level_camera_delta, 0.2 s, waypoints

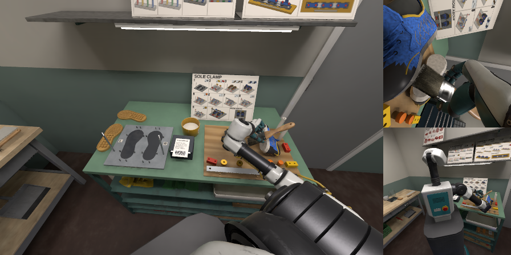R 346 534 465, 77 62 -14, 17 0 98, 45, tips 14 16 124, 23 76 126, 6 76 125, -10 43 56, -22 42 51. Base. Head -30 45. Camera 670, 0 71 70, 100 0 0

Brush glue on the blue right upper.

R500493514500500500486t503531492i499485498m500483494r500500500l500500500 B500500500 E501500
